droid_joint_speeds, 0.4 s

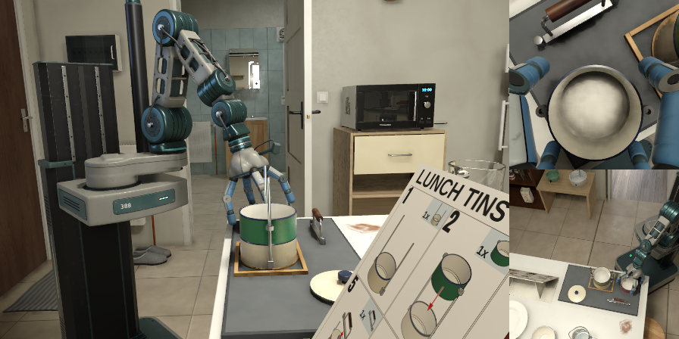R joints -75 63 5 144 -2 11 129, 417 242 70, 32 11 -94, -40 -89 -24, 146, tips 0 -83 157, 83 0 157, 0 82 158, -82 0 158. Torso joints 525. Camera 1129 -415 349, -73 66 -18, 67 74 -3

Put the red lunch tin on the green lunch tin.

[-0.16, 0.20, 0.24, -0.08, -0.01, -0.16, -0.05, 0.31, 0.000, 0.027, 0.000, -0.027, 0.000, 0.000, 0.000, -0.035, 0.000, 0.035, 0.000, 0.000, 0.001]
